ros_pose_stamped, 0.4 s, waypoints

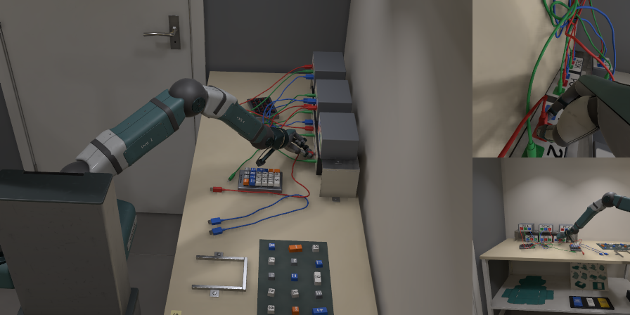R 585 -575 37, 2 -80 -60, 100 1 2, 4, tips 15 33 125, 17 58 126, 7 45 63. Base. Camera -987 -426 1184, 80 4 -60, 6 -100 0
pose: {position: {x: 0.5849, y: -0.5747, z: 0.0368}, orientation: {x: 0.632, y: 0.633, z: -0.310, w: 0.323}}
gripper: {position: 0.0037}
thumb: {thumb_x: 0.0146, thumb_y: 0.0328, thumb_z: 0.1247}
index: {index_x: 0.0165, index_y: 0.0582, index_z: 0.1261}
middle: {middle_x: 0.0069, middle_y: 0.0447, middle_z: 0.0631}
base: {forward: 0.0000, left: 0.0000, turn_left: 0.000}

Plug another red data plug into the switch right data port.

pose: {position: {x: 0.5834, y: -0.5773, z: 0.0352}, orientation: {x: 0.632, y: 0.632, z: -0.311, w: 0.323}}
gripper: {position: 0.0000}
thumb: {thumb_x: 0.0185, thumb_y: 0.0661, thumb_z: 0.1102}
index: {index_x: 0.0221, index_y: 0.0262, index_z: 0.1097}
middle: {middle_x: 0.0068, middle_y: 0.0447, middle_z: 0.0634}
base: {forward: 0.0000, left: 0.0000, turn_left: -0.001}
